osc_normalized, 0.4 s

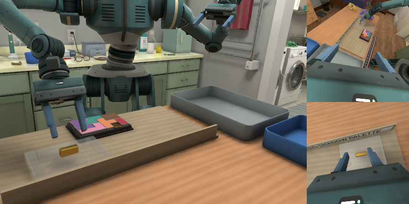R 631 -197 97, 55 22 -81, 37 -93 -1, 57. L 299 294 330, 50 -69 -53, -80 -60 2, 110. Base. Camera 1179 -150 355, -91 25 -33, 25 97 5

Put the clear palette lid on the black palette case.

[0.022, -0.019, -0.009, -0.005, -0.006, 0.000, -0.03, 0.000, 0.000, 0.000, 0.000, 0.000, 0.000, -1.00, 0.000, 0.000, 0.000]
